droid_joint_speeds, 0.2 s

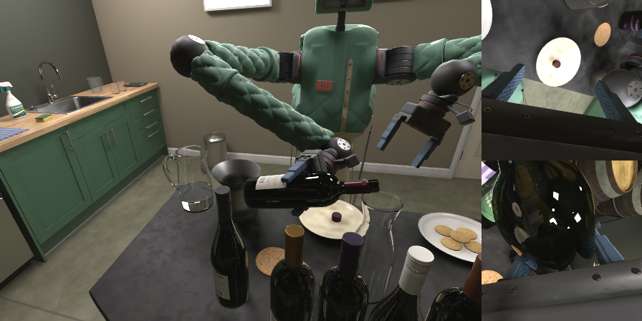R joints 105 24 -122 112 17 -104 -132, 855 -93 231, 90 -43 -9, -4 -29 96, 75. L joints 120 58 -118 130 95 -49 89, 639 159 248, 26 -43 -87, 26 -83 49, 108. Torso joints 733. Camera 1361 -50 577, -85 -27 -45, -27 96 -5

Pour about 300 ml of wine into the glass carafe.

[0.00, 0.00, 0.00, 0.00, 0.00, 0.00, 0.00, 0.41, -0.01, -0.02, 0.00, 0.00, -0.02, 0.01, 0.03, 0.02, 0.000]
